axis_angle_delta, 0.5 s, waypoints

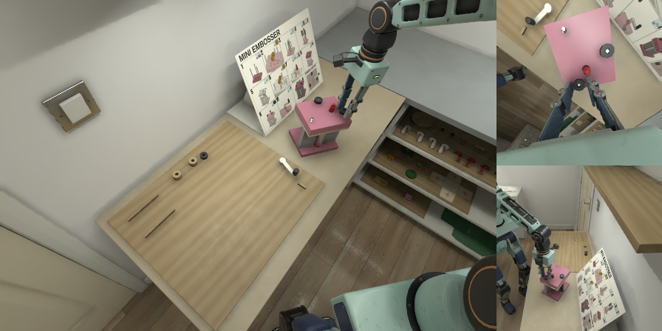R 605 -78 176, 1 0 -100, 99 13 1, 32. Base. Camera 68 356 743, 54 -14 -83, -18 -98 4

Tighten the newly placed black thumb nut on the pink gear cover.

position: 0.0 0.1 -0.1; rotation: -0.02 0.00 1.00 4.4; gripper: 0.0
base: 0.0 0.0 0.0
